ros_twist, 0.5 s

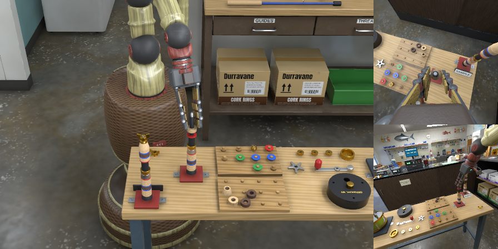R 597 -4 226, 45 0 -90, 0 -100 0, 30. Base. Camera 1798 -462 1153, -76 28 -59, 34 94 0

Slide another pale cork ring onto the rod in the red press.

twist: {linear: {x: -0.001, y: 0.001, z: -0.029}, angular: {x: 0.00, y: 0.00, z: 0.00}}
gripper: {position: 0.021}
cmd_vel: {linear: {x: 0.000, y: 0.000}, angular: {z: 0.000}}
